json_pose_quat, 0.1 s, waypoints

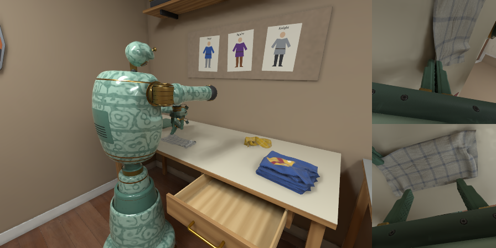R 386 -14 925, 0 -1 -100, -1 -100 1, 79. L 454 115 823, -65 -2 -76, -76 0 65, 2. Base. Camera -505 -886 1320, 72 63 -29, 66 -75 -1
{"right": {"position": [0.386, -0.014, 0.925], "rotation": [0.005, 1.000, -0.003, -0.002], "gripper": 0.079}, "left": {"position": [0.454, 0.115, 0.823], "rotation": [0.250, 0.667, -0.660, -0.237], "gripper": 0.002}, "base": [0.000, 0.000, 0.000]}

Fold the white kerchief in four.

{"right": {"rotation": [0.003, 1.000, -0.002, -0.001]}, "left": {"rotation": [0.248, 0.668, -0.661, -0.236], "gripper": 0.000}}
